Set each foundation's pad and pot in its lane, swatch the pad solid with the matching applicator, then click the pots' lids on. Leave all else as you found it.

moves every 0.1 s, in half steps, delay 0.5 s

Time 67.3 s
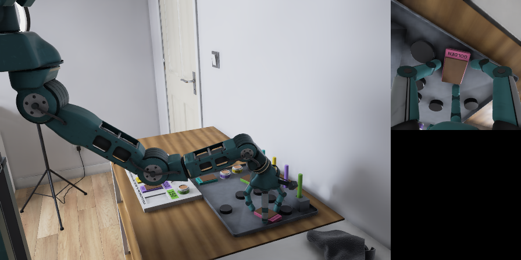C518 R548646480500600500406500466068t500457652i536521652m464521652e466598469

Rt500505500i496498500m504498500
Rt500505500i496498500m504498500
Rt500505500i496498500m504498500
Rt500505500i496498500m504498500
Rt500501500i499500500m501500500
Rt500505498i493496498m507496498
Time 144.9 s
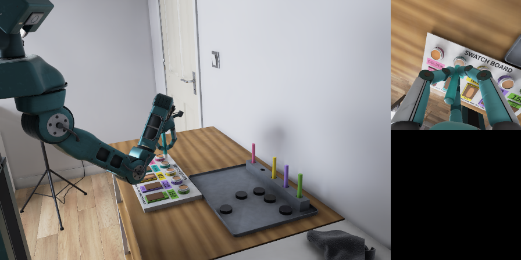C518 R462624576496598520519521404008t500489652i510506652m488507652e439619512

R502502496
R503506493
R502514490
R502518492t500513493i482491489m520488487
R502516496i482491489m520488487
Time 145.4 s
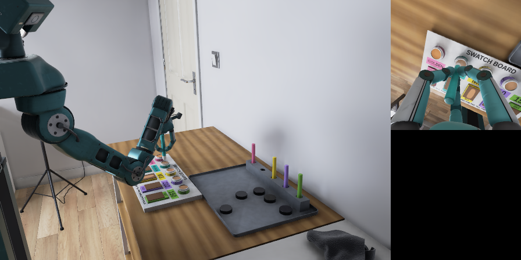C518 R461626576496598520520521404008t500489652i510506652m488507652e438620511

R501508498i482491489m520488487
Ri482491489m520488487
Ri482491489m520488487
R498486499i482491488m520488486
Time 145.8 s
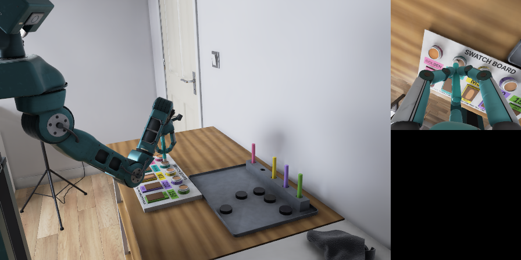C518 R461628575496598520520521404008t500489652i510506652m488507652e437621510

R493474497i482491488m520488486
R467480489i482491488m520488486
R445498481t499513493i482492489m520487486
R437514475t499513493i482492489m520487486
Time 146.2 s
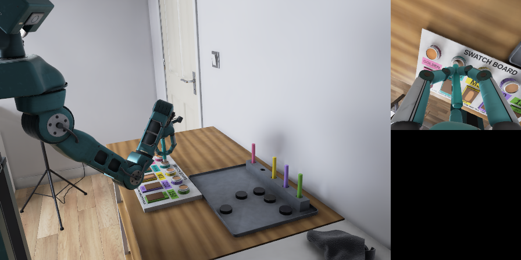C518 R461629574496598520520521404008t500489652i510506652m488507652e437622509

R440522477t499513493i482492489m520487486
R459524483t499513493i482492489m520487486
R476520491t499513493i482492489m520487486
R479510493t499513493i482492489m520487486
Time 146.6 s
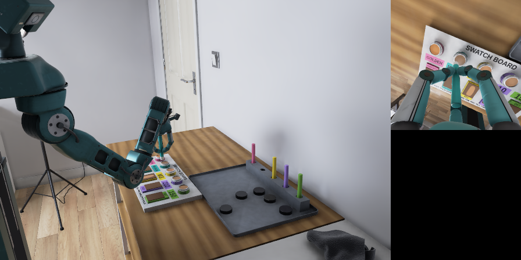C518 R455626572496598521520521404007t500489652i510506652m488507652e434623509

R470504488t499513493i482492489m520487486
R459502483t499513493i482492489m520487486
R454502481t499513493i482492489m521487486
R459500483t499515492i480491488m523486484
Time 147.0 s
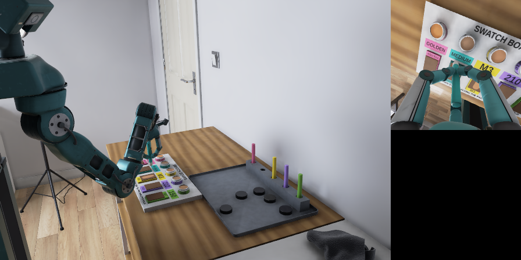C518 R447630568496598521520521404007t500489652i510506652m488507652e429628506

R470500488t499513494i482493490m521487486
R496502498t499513494i482493490m521487486
R523502508t499513493i482493490m521487486
R541502517t499514492i481492488m522486484
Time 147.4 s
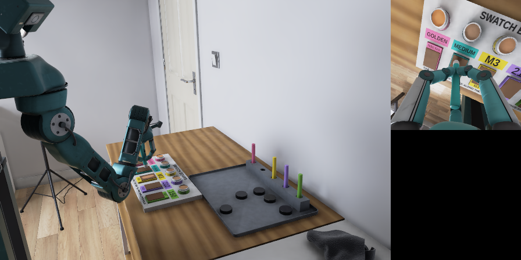C518 R439631565496598521520521404007t500489652i510506651m488507652e424631503

R548502520t499516491i478490486m524485482
R544502518t499518489i475489483m526484481
R534500513t499519489i474488482m526483480
R505500503t499519489i474488482m526484480
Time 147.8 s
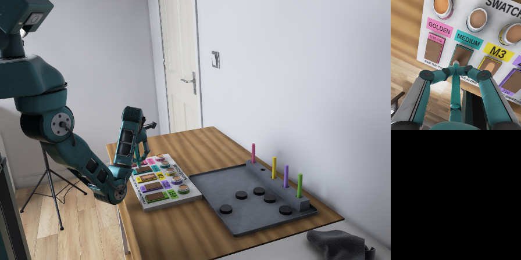C518 R437631564496598520520521404008t500489652i510506652m488507652e423632503

R480500491t499519489i474488482m526484480
R461502484t499519489i475489482m526483480
R453502483t499517491i477490485m524485483
R457502484t499514493i481493489m521486486
